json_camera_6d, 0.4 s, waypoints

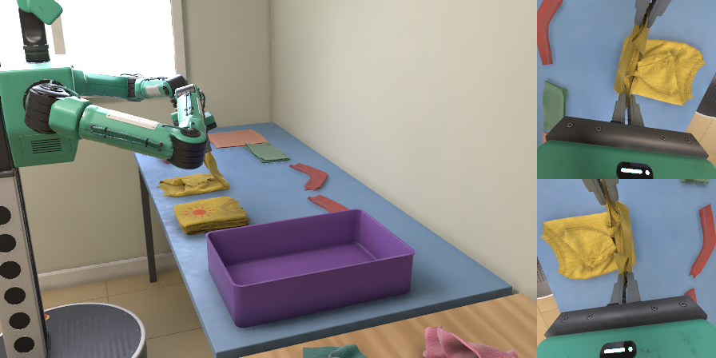R -217 -108 1994, 24 80 54, 89 -41 21, 4. L -267 -150 2108, 34 90 28, -87 41 -26, 6. Base. Camera 740, -2 -94 -34
{"right": {"position": [-0.217, -0.108, 1.994], "rotation": [-0.390, -0.433, 0.813, 0.889, -0.408, 0.209], "gripper": 0.004}, "left": {"position": [-0.267, -0.150, 2.108], "rotation": [0.351, 0.152, -0.924, -0.872, 0.412, -0.264], "gripper": 0.006}, "base": [0.000, 0.000, 0.000]}

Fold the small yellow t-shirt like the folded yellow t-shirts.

{"right": {"position": [-0.259, -0.078, 1.986], "rotation": [-0.396, -0.426, 0.813, 0.860, -0.483, 0.165], "gripper": 0.007}, "left": {"position": [-0.309, -0.119, 2.101], "rotation": [0.344, 0.147, -0.927, -0.839, 0.491, -0.234], "gripper": 0.007}, "base": [0.000, 0.000, 0.000]}
